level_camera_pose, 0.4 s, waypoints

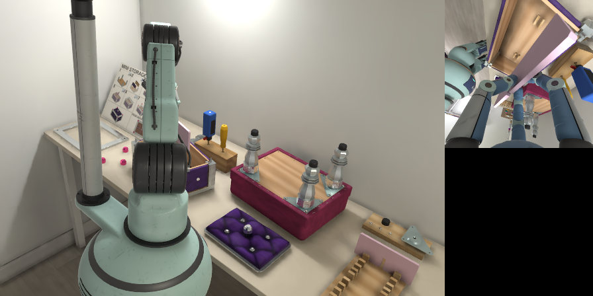R -165 631 1295, 17 94 -30, 83 2 56, 16, tips 0 -11 148, 17 8 147, -16 8 147. Base. Camera 903, 3 51 86, 100 -6 0
R459658574517594470583502556016t500500500i500500500m500500500 B500500500

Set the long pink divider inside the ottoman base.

R459668574518594470583502555001t500514493i498493498m502492498
